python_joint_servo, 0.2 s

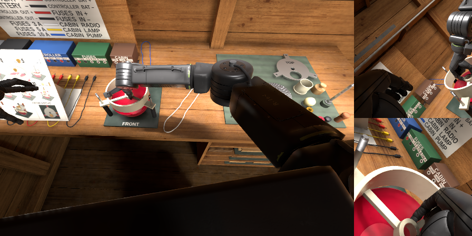R joints 72 0 -93 71 42 -62 63, 560 132 929, -1 -1 -100, 94 34 -2, 15, tips 14 20 105, 13 58 105, 5 38 52, -9 36 47, -18 35 43. L joints -28 55 44 126 90 -57 -21, 419 362 1101, 37 -21 -91, -79 45 -42, 81, tips 13 10 103, 18 -89 104, 3 -90 105, -11 -90 102, -24 -88 86. Torso joints 792. Base. Camera 120 -7 1446, 49 -8 -87, -15 -99 0
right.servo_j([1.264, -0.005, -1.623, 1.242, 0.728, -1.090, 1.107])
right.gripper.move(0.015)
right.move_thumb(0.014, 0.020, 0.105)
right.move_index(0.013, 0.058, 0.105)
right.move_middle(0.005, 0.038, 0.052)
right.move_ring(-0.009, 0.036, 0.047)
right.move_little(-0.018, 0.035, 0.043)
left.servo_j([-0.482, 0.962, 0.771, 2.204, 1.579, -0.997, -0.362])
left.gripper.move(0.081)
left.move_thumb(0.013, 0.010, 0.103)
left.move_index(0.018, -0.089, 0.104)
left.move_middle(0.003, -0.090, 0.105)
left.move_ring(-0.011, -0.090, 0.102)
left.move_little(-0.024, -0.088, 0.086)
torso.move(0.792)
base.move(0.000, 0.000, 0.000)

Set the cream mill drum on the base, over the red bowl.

right.servo_j([1.260, -0.008, -1.623, 1.233, 0.726, -1.086, 1.105])
right.gripper.move(0.006)
right.move_thumb(0.014, 0.023, 0.104)
right.move_index(0.013, 0.056, 0.104)
left.servo_j([-0.481, 0.963, 0.769, 2.203, 1.579, -0.996, -0.362])
